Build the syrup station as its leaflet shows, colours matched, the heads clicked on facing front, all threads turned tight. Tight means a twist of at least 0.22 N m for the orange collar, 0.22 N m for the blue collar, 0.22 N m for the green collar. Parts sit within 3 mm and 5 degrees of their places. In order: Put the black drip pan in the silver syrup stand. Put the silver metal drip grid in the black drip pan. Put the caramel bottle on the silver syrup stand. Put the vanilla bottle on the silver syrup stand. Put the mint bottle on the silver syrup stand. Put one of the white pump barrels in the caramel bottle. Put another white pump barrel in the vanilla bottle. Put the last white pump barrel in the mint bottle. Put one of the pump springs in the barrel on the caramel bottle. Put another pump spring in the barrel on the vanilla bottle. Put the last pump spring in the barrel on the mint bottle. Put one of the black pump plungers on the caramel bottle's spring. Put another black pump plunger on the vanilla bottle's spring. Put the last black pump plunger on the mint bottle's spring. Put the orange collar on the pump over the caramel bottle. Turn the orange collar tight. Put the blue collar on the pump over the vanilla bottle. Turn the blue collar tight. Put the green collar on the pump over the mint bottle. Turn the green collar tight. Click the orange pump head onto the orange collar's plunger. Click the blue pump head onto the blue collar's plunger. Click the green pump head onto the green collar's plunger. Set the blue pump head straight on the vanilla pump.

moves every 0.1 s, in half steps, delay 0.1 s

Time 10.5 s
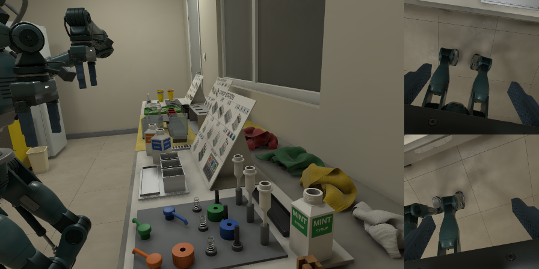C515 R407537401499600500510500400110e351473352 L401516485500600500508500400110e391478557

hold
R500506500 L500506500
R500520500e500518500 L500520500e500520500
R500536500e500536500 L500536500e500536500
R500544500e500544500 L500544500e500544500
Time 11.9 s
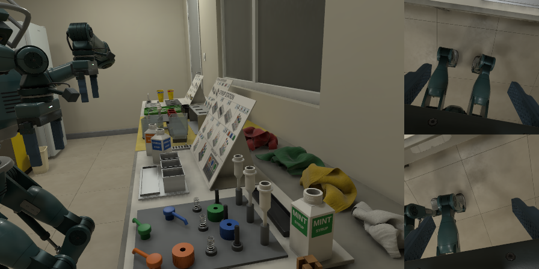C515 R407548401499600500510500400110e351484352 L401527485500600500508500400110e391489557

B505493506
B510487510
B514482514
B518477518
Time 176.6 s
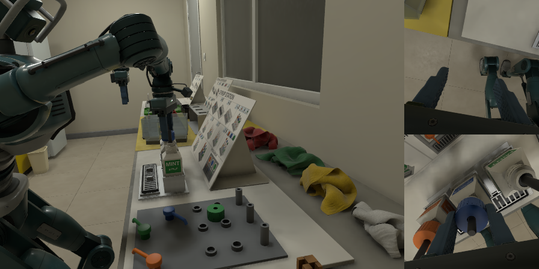C515 R469556462501600500470500405040e469488389 L417538534500600500519500402065e356506572

R498504498502610502500
R498504500500610502500
R498504500500610502500e490478510
R498504498500610502500
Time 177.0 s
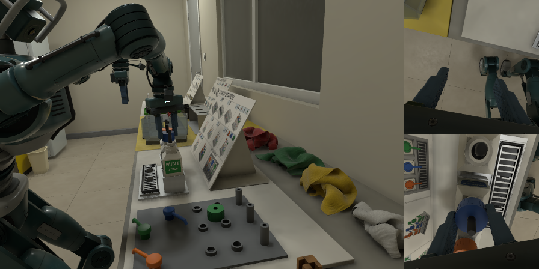C515 R470556462501600500409501458040e467484390 L417538534500600500519500402065e356506572

R498504498502610500500
R498504498502610500500e488476510
R498504500500610502500
R498504500500612502500
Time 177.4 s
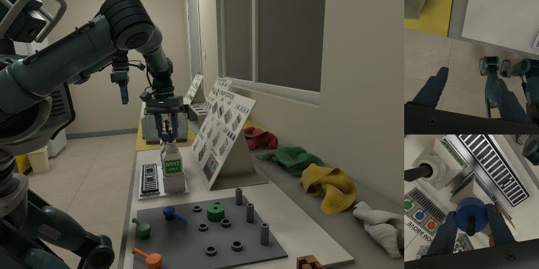C515 R470556462501600500408501539040e464479392 L417538534500600500519500402065e356506572

R498504498502612500500e482472513
R498504498502610500500
R498504498500610500500
R498504498500610500500
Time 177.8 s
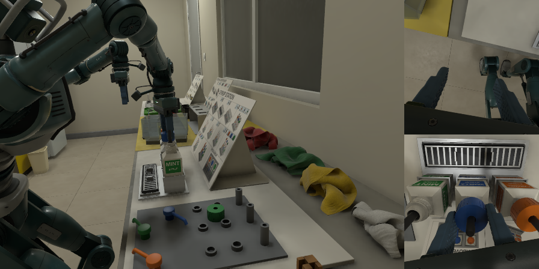C515 R469556462500600500468500595040e461473394 L417538534500600500519500402065e356506572

R498504498500610500500e490486510
R498504498500610500500e500500502
R498504498500610500500
R500504498500606500500
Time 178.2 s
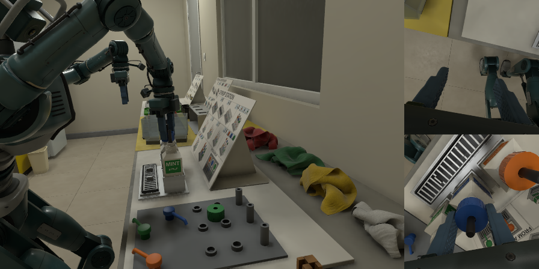C515 R469556462500600500549500587040e458470396 L417538534500600500519500402065e356506572

R500504498500580500500
R500504498498548500510
R500504498498512500500
R500502500500478498500
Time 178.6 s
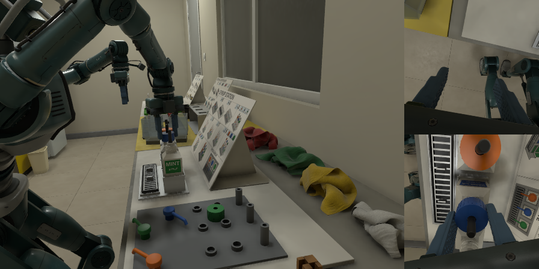C515 R469557462500600500589500545046e455466398 L417538534500600500519500402065e356506572

R498500500500438500500
R500500502498406500500
R502500502498394500500
R500498500500392500500
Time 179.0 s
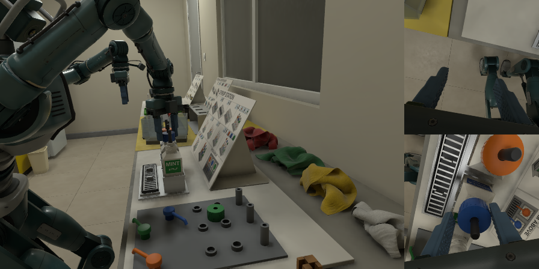C515 R469557462500600500564500577050e458469397 L417538534500600500519500402065e356506572

R500498500500390500500
R500500500498390500500
R500502502498390502500
R500500502500390502500
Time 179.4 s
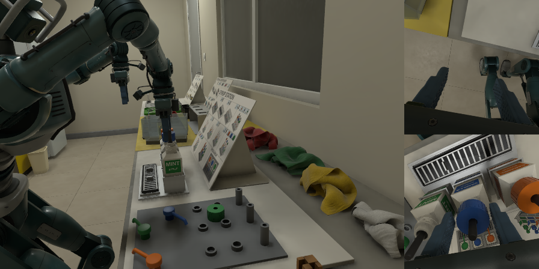C515 R469557462501600500486500599050e463476393 L417538534500600500519500402065e356506572

R500500500500390500500
R500500500500390500500
R500500500498390500500e508516494
R500500500498390500500
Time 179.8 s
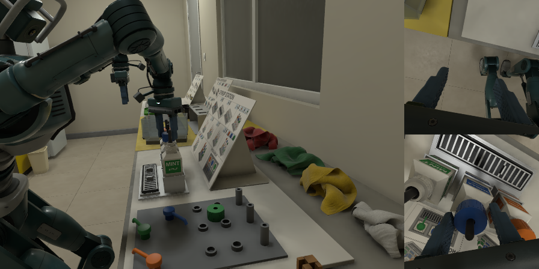C515 R469557462500600500417500556050e466483391 L417538534500600500519500402065e356506572

R498500502500390500500
R500502500500390500500
R500500500500390500500
R500500500498390500500
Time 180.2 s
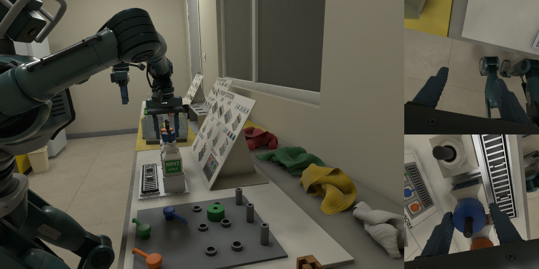C515 R469557462500600500403500476050e468487389 L417538534500600500519500402065e356506572

R500500500498390500500e504512498
R500500500500390500500
R500500500500390500500
R500500500498390500500
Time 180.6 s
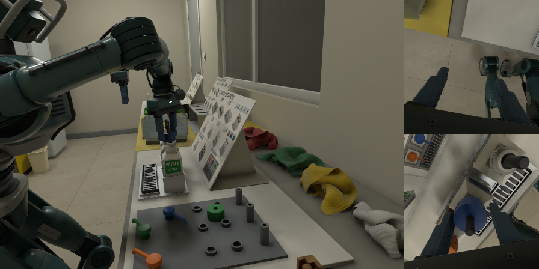C515 R469557462500600500453500412050e469491388 L417538534500600500519500402065e356506572

R500500502498390500500
R500500500498390500500
R500500500500390500500e502508498
R500500500500396500500
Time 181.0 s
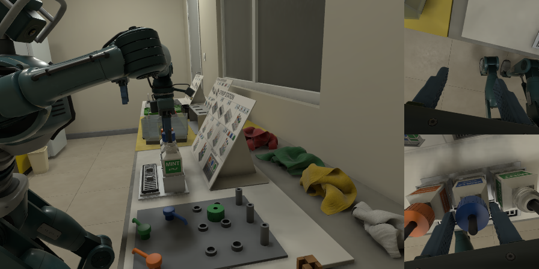C515 R469557462500600500534500406050e471495388 L417538534500600500519500402065e356506572

R500500500498422500500
R500500500498450500500
R500500502500476500500
R500500500
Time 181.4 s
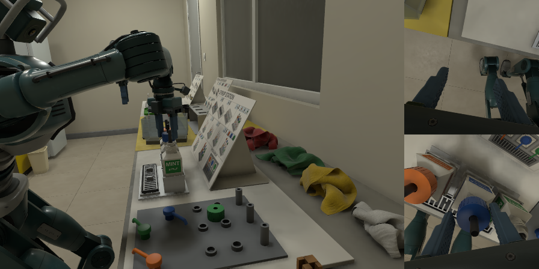C515 R469557462500600500581500442050e471497388 L417538534500600500519500402065e356506572

hold
hold
R500500500500512500485
R500500500500528500500
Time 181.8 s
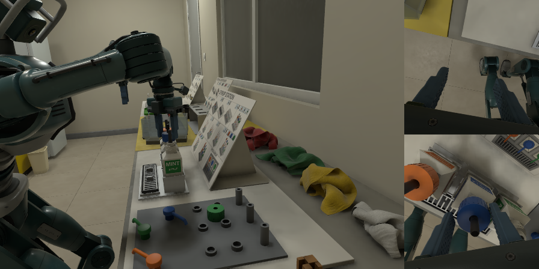C515 R469557462500600500582500443050e471497388 L417538534500600500519500402065e356506572

R500500500500562500500
R500502500502594500500e496484502
R498502500502608500500
R498502500500610500494
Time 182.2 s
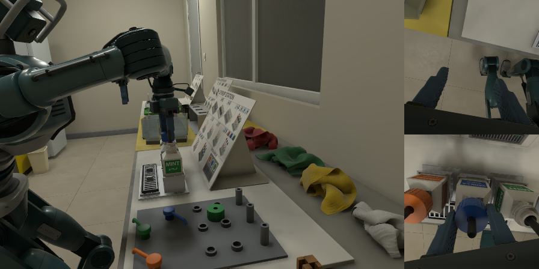C515 R469557462500600500541500409041e471495388 L417538534500600500519500402065e356506572

R500502500500610500500
R500502500500610500500e494480504
R498502500500610500500
R498502500500610500500
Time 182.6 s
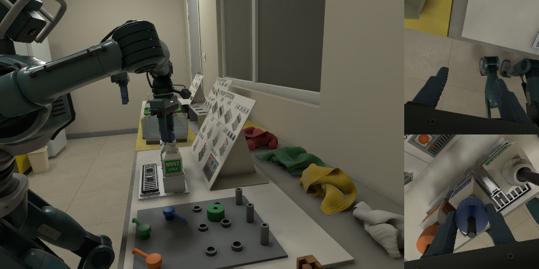C515 R469557462501600500460500408040e470492389 L417538534500600500519500402065e356506572

R498502498500610502500
R498502498502610502500e494482502
R498502498500610502500
R498502498500610502500
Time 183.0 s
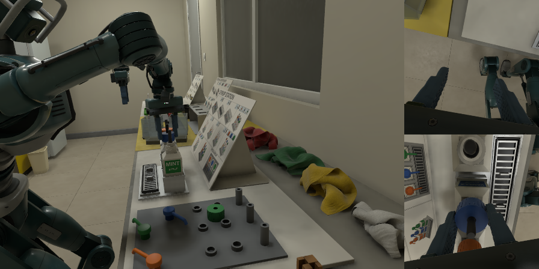C515 R469557462501600500405501468040e468488389 L417538534500600500519500402065e356506572

R498502498500610502500e492478508
R498502498500610502500
R498502500500610502500
R498502498500610502500e488476510
